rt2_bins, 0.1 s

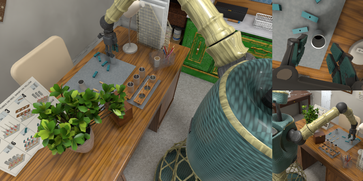R 781 -507 122, -1 0 -100, -21 -98 0, 58. Base. Camera 296 335 942, 21 -56 -80, -95 -32 -3

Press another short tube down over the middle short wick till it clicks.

0 129 128 127 128 128 128 122 128 128 128
